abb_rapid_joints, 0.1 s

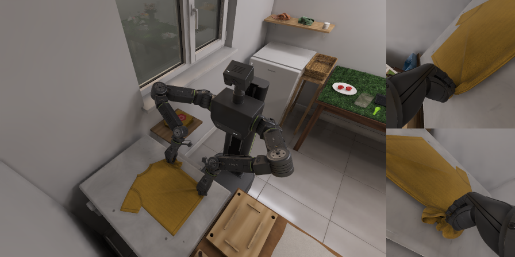R joints 119 47 -128 130 -124 64 -83, 468 -159 882, -3 1 -100, 100 -7 -3, 0, tips 14 40 101, 18 50 105, 3 47 103, -10 45 102, -24 46 92. L joints 115 32 -125 119 59 -58 95, 502 87 871, -3 0 -100, -100 7 3, 0, tips 13 -41 100, 17 -49 105, 2 -47 104, -10 -43 102, -23 -45 92. Torso joints 625. Base. Camera 876 364 1843, -52 -45 -72, -63 77 -3
T_ROB_R: MoveAbsJ [118.9,46.6,-127.6,130.0,-123.6,64.5,-83.3], vmax, fine, tool0;
T_ROB_R: g_MoveTo 0.0;
T_ROB_R: Set_thumb [14.0,39.8,101.3];
T_ROB_R: Set_index [18.4,50.3,105.2];
T_ROB_R: Set_middle [3.5,46.5,103.4];
T_ROB_R: Set_ring [-10.4,44.7,102.0];
T_ROB_R: Set_little [-23.6,46.2,91.7];
T_ROB_L: MoveAbsJ [114.7,32.1,-125.0,118.5,58.8,-58.4,94.6], vmax, fine, tool0;
T_ROB_L: g_MoveTo 0.0;
T_ROB_L: Set_thumb [12.6,-41.2,100.4];
T_ROB_L: Set_index [17.0,-48.6,105.2];
T_ROB_L: Set_middle [2.4,-47.5,104.1];
T_ROB_L: Set_ring [-10.3,-43.1,102.1];
T_ROB_L: Set_little [-23.1,-45.3,91.5];
Set_torso [624.5];
Set_base [0.0,0.0,0.0];

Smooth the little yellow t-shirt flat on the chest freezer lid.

T_ROB_R: MoveAbsJ [121.1,45.8,-126.1,125.5,-115.2,63.0,-90.4], vmax, fine, tool0;
T_ROB_R: Set_thumb [16.5,58.9,90.2];
T_ROB_R: Set_index [16.9,33.3,98.1];
T_ROB_R: Set_middle [3.8,42.7,101.6];
T_ROB_R: Set_ring [-10.4,44.3,102.0];
T_ROB_R: Set_little [-23.5,46.7,91.7];
T_ROB_L: MoveAbsJ [115.8,31.6,-124.6,115.6,65.2,-57.4,90.0], vmax, fine, tool0;
T_ROB_L: Set_thumb [16.2,-58.7,90.1];
T_ROB_L: Set_index [16.5,-32.4,98.1];
T_ROB_L: Set_middle [3.4,-40.9,101.0];
T_ROB_L: Set_little [-23.0,-45.3,91.5];
